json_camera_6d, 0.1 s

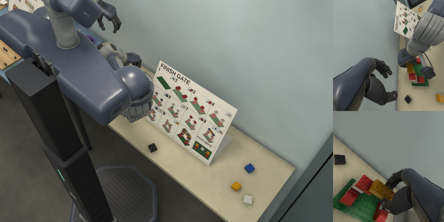R -166 -202 1659, 12 63 76, 65 -63 42, 26, tips 15 27 124, 23 67 125, 7 67 125, -10 43 56, -22 42 50. L -268 -385 1562, 1 60 80, -97 -18 14, 42, tips 15 -18 125, 24 -75 125, 6 -75 125, -10 -41 66, -21 -39 59. Base. Camera 1328, -1 -60 -80
{"right": {"position": [-0.166, -0.202, 1.659], "rotation": [-0.751, -0.446, 0.487, 0.650, -0.631, 0.424], "gripper": 0.026, "thumb": [0.015, 0.027, 0.124], "index": [0.023, 0.067, 0.125], "middle": [0.007, 0.067, 0.125], "ring": [-0.010, 0.043, 0.056], "little": [-0.022, 0.042, 0.050]}, "left": {"position": [-0.268, -0.385, 1.562], "rotation": [-0.224, 0.780, -0.584, -0.974, -0.176, 0.140], "gripper": 0.042, "thumb": [0.015, -0.018, 0.125], "index": [0.024, -0.075, 0.125], "middle": [0.006, -0.075, 0.125], "ring": [-0.010, -0.041, 0.066], "little": [-0.021, -0.039, 0.059]}, "base": [0.000, 0.000, 0.000]}

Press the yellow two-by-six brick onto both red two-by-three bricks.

{"right": {"position": [-0.166, -0.201, 1.663], "rotation": [-0.750, -0.447, 0.488, 0.651, -0.630, 0.424], "gripper": 0.011, "thumb": [0.018, 0.057, 0.112], "index": [0.022, 0.053, 0.120], "middle": [0.005, 0.052, 0.119], "ring": [-0.010, 0.044, 0.055], "little": [-0.021, 0.042, 0.050]}, "left": {"position": [-0.268, -0.385, 1.562], "rotation": [-0.224, 0.781, -0.583, -0.975, -0.176, 0.139], "gripper": 0.042, "thumb": [0.015, -0.018, 0.125], "index": [0.024, -0.076, 0.125], "middle": [0.006, -0.076, 0.125], "ring": [-0.010, -0.040, 0.065], "little": [-0.021, -0.039, 0.059]}, "base": [0.000, 0.000, 0.000]}
